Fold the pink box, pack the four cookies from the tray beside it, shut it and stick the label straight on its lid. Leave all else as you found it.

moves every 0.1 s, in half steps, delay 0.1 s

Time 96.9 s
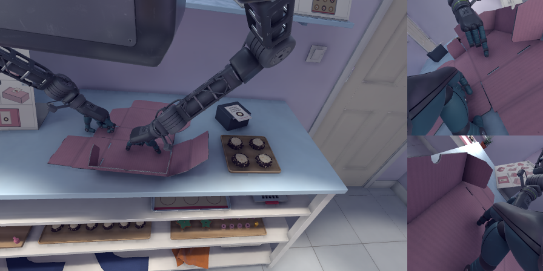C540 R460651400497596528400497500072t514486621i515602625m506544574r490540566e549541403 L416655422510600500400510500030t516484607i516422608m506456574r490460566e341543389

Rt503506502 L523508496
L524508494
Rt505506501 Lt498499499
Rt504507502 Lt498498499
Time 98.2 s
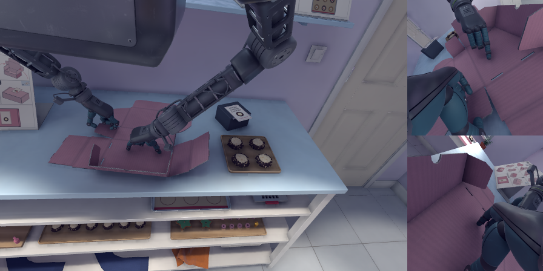C540 R461651400496596528400496500072t515486621i515601625m506544574r490540566e549541402 L419648422495600500400495501031t515485608i516422608m506456574r490460566e345529406

Rt499507502 L525480497500500511500t500495497e531466544
Rt504506502 L518490496500500504500e519484522
Rt503506502 Le510496508
hold
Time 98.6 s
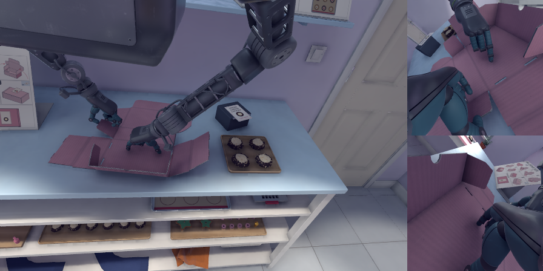C540 R461651400496596528400496500072t515485621i515601625m506544574r490540566e549541402 L421645422488599500401488500029t516483607i516422608m506456574r490460566e348525412

Rt501507502
Rt503506502
L506506496500502496500e502502501
L498512495499502491500t500498499e493508491
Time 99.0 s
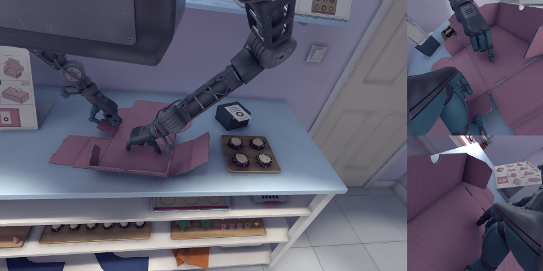C540 R461651401496596528400496500072t515485621i516601625m506544574r490540566e550541402 L421645422488599500401488500029t516483606i516422608m506456574r490460566e348524411

Rt502507502 L489518496499502487500e481520476
Rt501507502 L485518494500500487500
Rt499507502 L482514496500500489500t500499499
Rt503506502 L482510496
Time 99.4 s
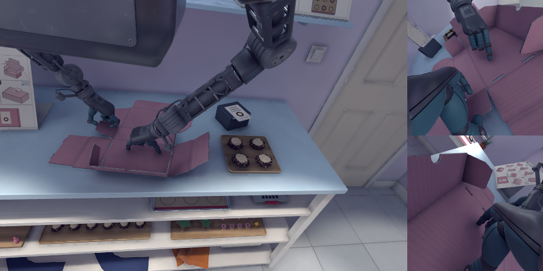C540 R461651401496596528400496500071t515486621i515601625m506544574r490540566e549541402 L418648422495600500400495501028t516482606i516422608m506456574r490460566e343529405

L479510499500500494500t500501500
Rt500506502 L481516499502500490500t500502501
Rt504505502 L484522496500500483500t500503501
Rt502505502 L492518499500502472500
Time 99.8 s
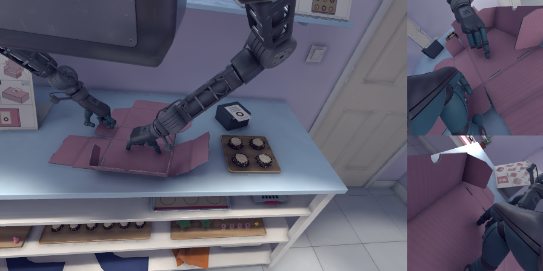C540 R461651401496596528400496500071t515486621i516602624m506544574r490540566e549541402 L415651422501600500400501501028t516482606i516422608m506456574r490460566e339536395

Rt501506502 L497512501501502464500
Rt499506502 L497510501500500460500
Rt504505502i503490503 L505508504502500467500
Rt503505502 L514504503503500482500
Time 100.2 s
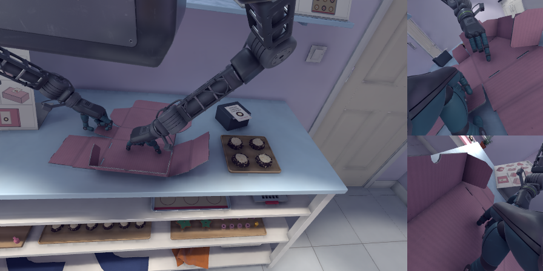C540 R461651400497596528400496500071t515486621i515602624m506544574r490540566e549541402 L415653422525597499403525501030t516484607i516422608m506456574r490460566e340547382

L525500503
Rt501506502 L527500502500500500500
Rt504505501 L527492502499500502500
L527472502500500506500
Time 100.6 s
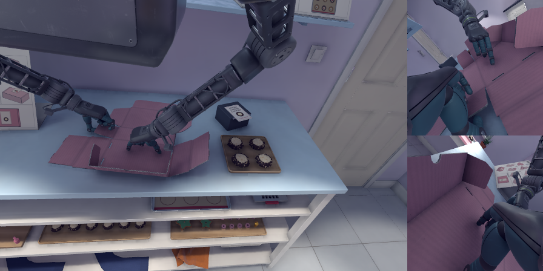C540 R461651400497596528400497500071t515486621i515601625m506544574r490540566e549541402 L420653423529596500404529501030t516484607i516422608m506456574r490460566e342548383

Rt502505501 L530456501500500513500
Rt504505502 L540454500501500515500
Rt503505502 L552464498500500517500
L560476499500500517500
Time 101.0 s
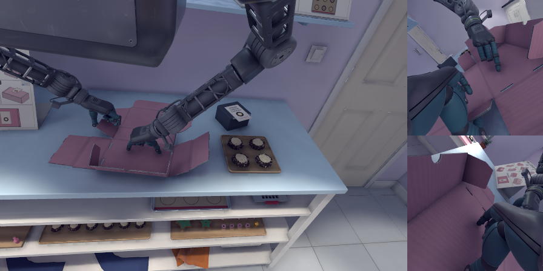C540 R461651400496596528400496500071t515486621i515601625m506544574r490540566e549541402 L426645423521598500402521501030t516484607i516422608m506456574r490460566e340541391

L562488500500500513500t500499500
Rt499506501 L560500499500500506500
Rt503505502 L556514498
L552528498
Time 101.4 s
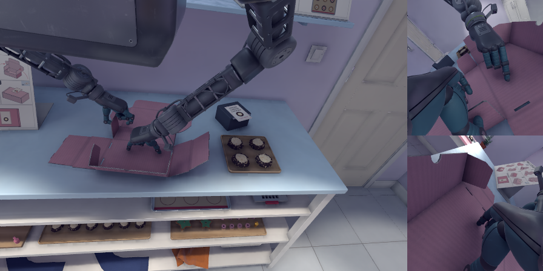C540 R461651400497596528400497500071t515487621i515601625m506544574r490540566e549541402 L438643423514599500401514501030t516484607i516422608m506456574r490460566e349538403

Rt503505502 L544540497
Rt502506501 L533552497
Rt504505501 L522546498
Rt503505502 L510526497
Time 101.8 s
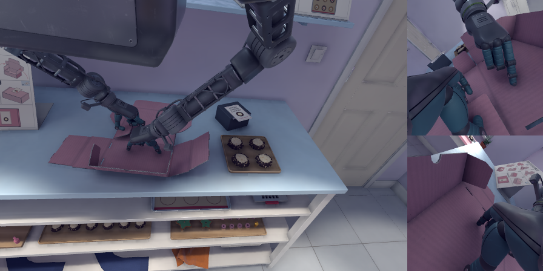C540 R461651400497596528400497500071t515487621i515601625m506544574r490540566e549541402 L446652423514599500401514501029t516483607i516422608m506456574r490460566e357546401

L498498499
Rt501506502 L490478498t500501500
Rt499506501 L479460499
Rt504505501 L466454500t500501500
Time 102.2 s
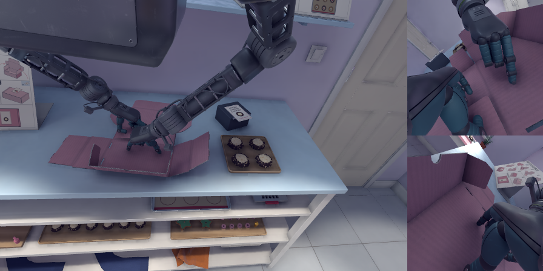C540 R461651400497596528400497500071t515486621i515601625m506544574r490540566e549541402 L446650423514599500401514501029t516483607i516422608m506456574r490460566e355542403

Rt503505502 L458464499
Rt504505502 L458474499
Rt502505502i504490502 L458486497
Rt499506501 L458494497499500497500
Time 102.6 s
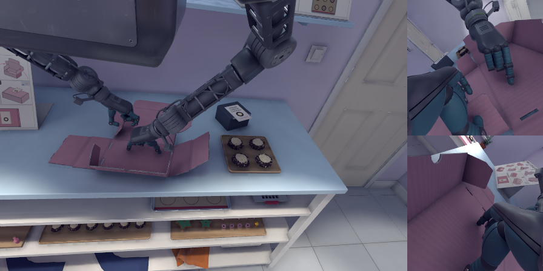C540 R461651400497596528400497500071t515487621i515601625m506544574r490540566e549541402 L438643423514599500401514501030t516484607i516422608m506456574r490460566e347537402

Rt504505502 L463500497
Rt503505502
Rt503505502
Rt501506502 L497508497m500500503
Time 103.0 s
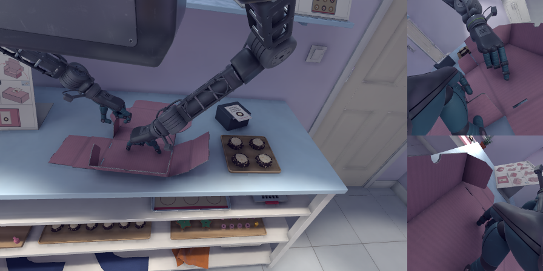C540 R461651401497596528400496500071t515486621i516601625m506544574r490540566e549541402 L433642423515599500401515501030t516484607i516422608m506456572r490460566e343537399

Rt504505502
Rt503505502
Rt501505502 L497496497m500500504
Rt504505502 L497464497499500502500
Rt503505501 L486438492m500501503
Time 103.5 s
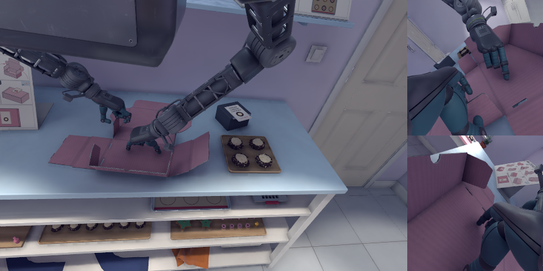C540 R461651400497596528400497500071t515486622i516601625m506544574r490540566e549541403 L432641423515599500401515501030t516484607i516422608m506456575r490460566e342534400

Rt504505501i503490503 L460434487m500500499
L427456472499500502500
L403480461
Rt502506501 L395500456
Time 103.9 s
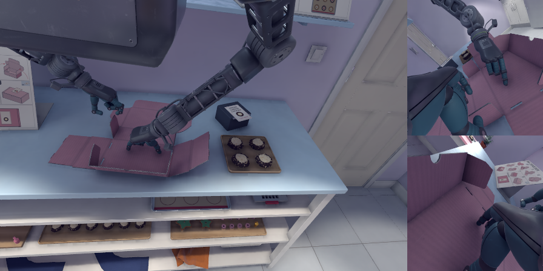C540 R461651401497596528400497500071t515486621i516601625m506544574r490540566e549541403 L422629420514599500401514501030t516484607i516422608m506456575r490460566e330524395

Rt502506502 L397522444
Rt504505502 L408540438499500502500
Rt503505502 L422558430
Ri503491502 L432568425499500504500
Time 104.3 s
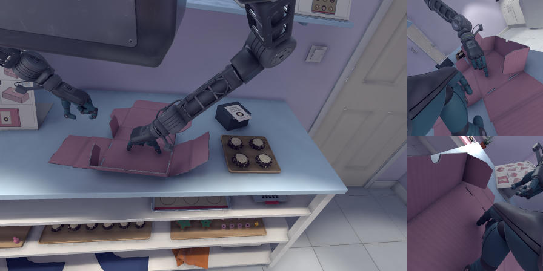C540 R461651400497596528400497500071t515486621i515601625m506544574r490540566e549541402 L403634409513599500401513501030t516484607i516422608m506456575r490460566e322524379

Rt501506502 L437572423499500504500
Rt504505502 L447562435500500504500
Rt503505501 L470536461
Rt502505501 L492512488
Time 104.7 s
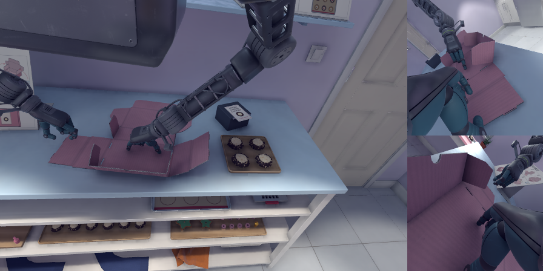C540 R461651400497596528400497500071t515486621i515601625m506544574r490540566e549541403 L391647395510599500401510501030t516484607i516422608m506456575r490460566e321528371

Rt504505501i503490502
Rt503505502
hold
Rt501505502
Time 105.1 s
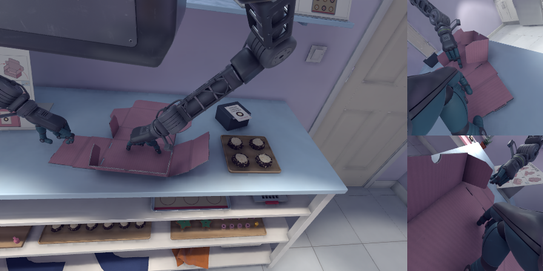C540 R461651400497596528400497500071t515486621i515601625m506544574r490540566e549541402 L391648395510599500401510501030t516484607i516422608m506456575r490460566e321528371

Rt499506502
Rt504505502
Rt503505502i504490503
Rt500506501
Rt501506501
Rt504505501
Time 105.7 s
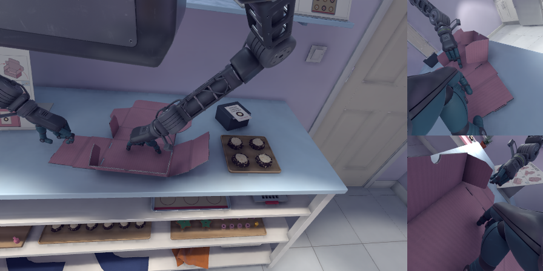C540 R461651400497596528400497500071t515486621i515601625m506544574r490540566e549541403 L391648395510599500401510501030t516484607i516422608m506456575r490460566e321528371

Rt503505502 Le500506487
Rt500506502 Le500510477
Rt504505502 L499502497e500514472
Rt503505501 Le502514473
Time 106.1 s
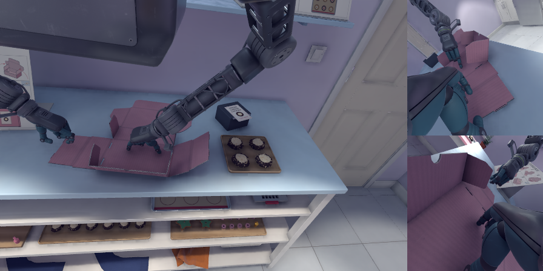C540 R461651400497596528400497500071t515487621i515601625m506544574r490540566e549541402 L391648394510599500401510501030t516484607i516422608m506456575r490460566e321530368

Rt500506501 Le502514473
Rt504505501 Le502512473
Rt503505502 Le502514471
L501504498
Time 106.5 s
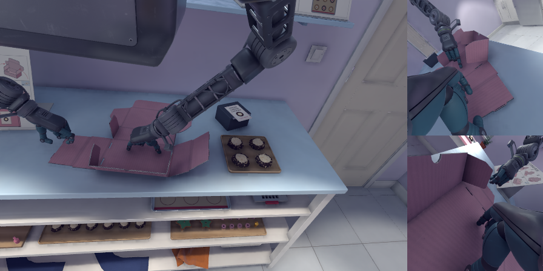C540 R461651400496596528400496500070t515487621i515601625m506544574r490540566e549541402 L391648395510599500401510501030t516484607i516422608m506456575r490460566e321532362

Rt504505502 L500516500e511520483
L501524503e515526489
L502528501498502499500
Rt502505501 L500528504
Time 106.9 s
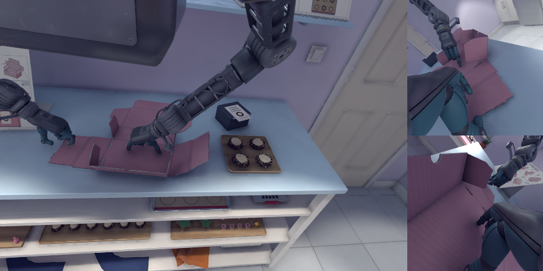C540 R461651401497596528400497500070t515487621i515601625m506544574r490540566e549541402 L391651395510599500401510501030t516484607i516422608m506456575r490460566e324537360

Rt499505501 L500526506
Rt504505501 L503522503
Rt503505502 L508512501
L513510499
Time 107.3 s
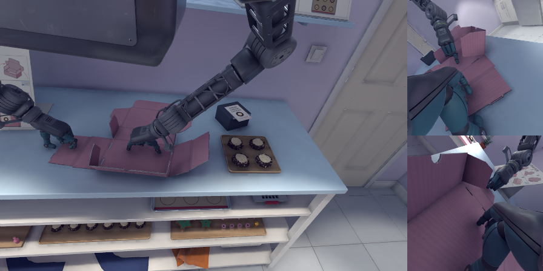C540 R461651400496596528400496500071t515487621i515601625m506544574r490540566e549541402 L391655396510599499401510502029t517483607i516422608m506456575r490460566e326539360

Rt502505502 L518510498501502498500
Rt502506502 L520510497
Rt499506502 L520510497t498500500
Rt504505502 L523510496
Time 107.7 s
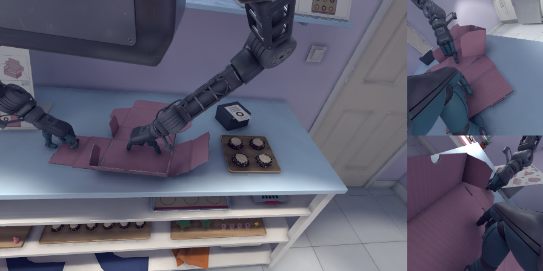C540 R461651400496596528400496500071t515486621i515600625m506544574r490540566e549541402 L393655396509600500400509502030t516484607i516422608m506456575r490460566e326540361

L523510496
Rt504506502 L519508494
Rt501506502i503492502
Rt504506502 L515510495
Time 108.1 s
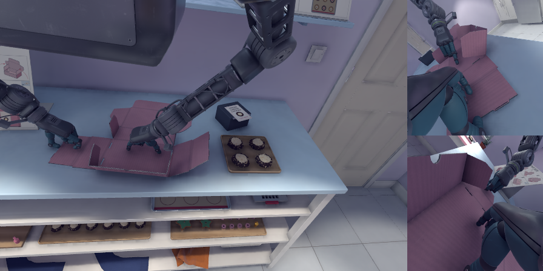C540 R460651400496596528400496500071t515486621i515600625m506544574r490540566e549541402 L394655396509600500400509502031t515485607i516422608m506456575r490460566e326540362

Rt503506502 Lt500499500
Rt502506502 L513504494498500499500
Rt504506502i503493502 L511492493499500504500
L512478496499500508500t500498500
Rt502506502 L514468497500502513500
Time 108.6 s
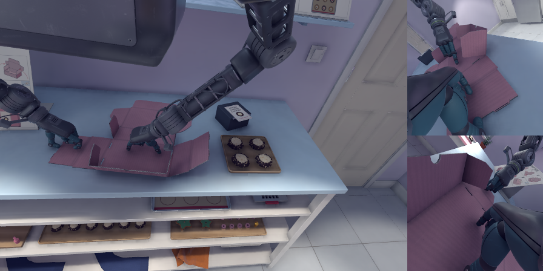C540 R461651400497596528400497500071t515486621i515601625m506544574r490540566e549541402 L395654396506600500400506502032t515486608i516422608m506456575r490460566e325538363

Rt504505502 L518466496501500515500t501497499
Ri504493502 L523466496501500515500t501496498
L527468495501500515500
Ri503494501 L533470493498500516500t500495497
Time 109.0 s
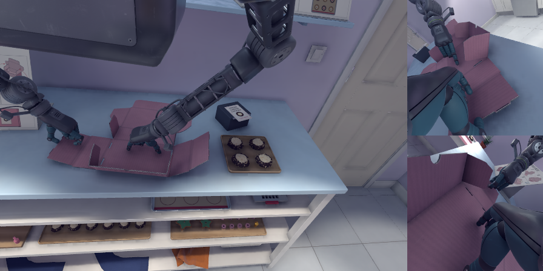C540 R461651400497596528400497500071t515486622i515600625m506544574r490540566e549541403 L396647396495600501400495503032t516486608i516422608m506456575r490460566e323533367

Rt504506501i503495501 L530478494499500515500
L523488496t500495497
hold
Ri503493502
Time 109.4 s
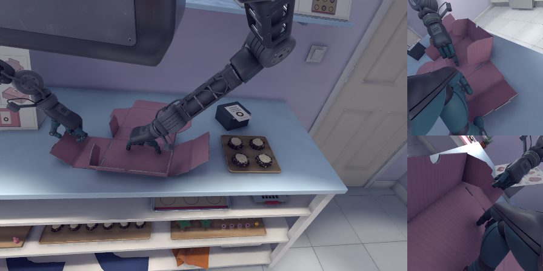C540 R461651401497596528400497500071t516486621i516601625m506544574r490540566e549541403 L399643396486599500401486503030t516484607i516422608m506456575r490460566e323533367

Ri503492502
Rt502506502
Rt504506502i503491502 L508504495500500496500t500496498
Rt503506502 L494514493500500489500
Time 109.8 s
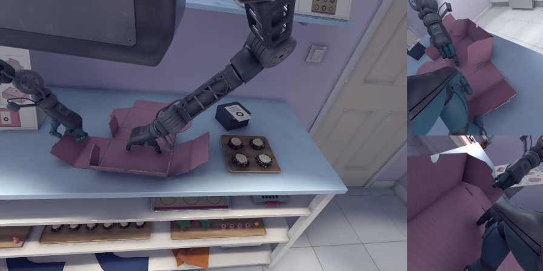C540 R461651401496596528400496499071t515486621i516601625m506544574r490540566e549541402 L399643396486599500401486503030t516484607i516422608m506456575r490460566e323533367

Rt501506502 L481522493499500485500
Rt504506502i503491503 L479524494499500485500
Rt503505502 L482518497500500489500t500499499
Rt501505502 L481510499500500494500
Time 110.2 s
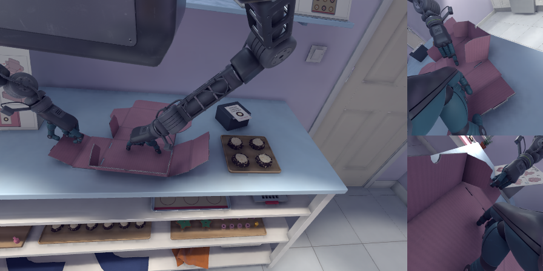C540 R461651400497596528400497500070t515487621i515601625m506544574r490540566e549541402 L395647396495600500400495503027t516481606i516422608m506456575r490460566e322532367

Rt504505502i503491502 L481510499500500494500t500502500
Ri503492502 L479516499499500491500t500503501
Rt503505501 L482524497497500484500t500503501
Rt504505501i503493501 L488526498498500471500e516536463
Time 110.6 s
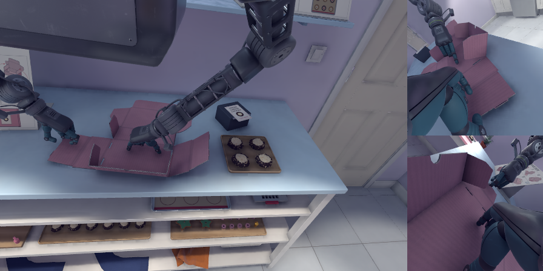C540 R461651400497596528400497500071t515487622i515601625m506544574r490540566e549541403 L392650396500600500400500503028t516482606i516422608m506456575r490460566e323534365

Rt503505501 L496526499500500460500e527550452
Rt504505502i503493502 L508518497501498464500t500501500
Ri503492503 L522508500501498479500
Rt503505502i503491503 L534488500
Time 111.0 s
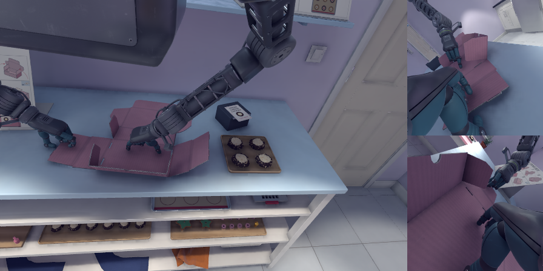C540 R461651400497596528400497500071t515487622i515602625m506544574r490540566e549541403 L392654396523597499403523502029t516483607i516422608m506456575r490460566e327542358

Ri503490502 L539466498499502502500
Rt504505501i503491502 L539444498500500504500
Rt503505501i503492502 L532430499500500504500
Rt504505501 L533428497500500504500
